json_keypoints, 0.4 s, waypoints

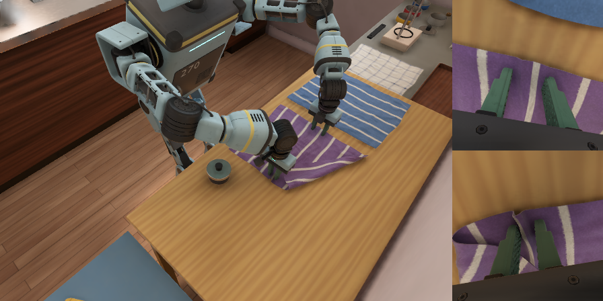R 566 -99 874, 0 0 -100, -100 0 0, 18. L 569 194 874, 0 2 -100, 100 -1 0, 36. Base. Camera 840 -661 1745, -42 47 -78, 74 68 1
{"right": {"points": [566.1, -98.9, 993.5, 585.4, -99.0, 873.6, 547.1, -98.8, 873.5]}, "left": {"points": [569.7, 191.4, 993.5, 597.2, 193.9, 873.4, 541.3, 194.3, 873.6]}, "base": [0.0, 0.0, 0.000]}

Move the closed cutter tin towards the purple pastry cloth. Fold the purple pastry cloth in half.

{"right": {"points": [567.0, -99.0, 991.5, 579.9, -98.9, 871.4, 552.5, -99.0, 871.6]}, "left": {"points": [570.8, 192.2, 991.5, 588.7, 194.0, 871.3, 549.8, 194.2, 871.8]}, "base": [-0.3, 0.4, 0.000]}
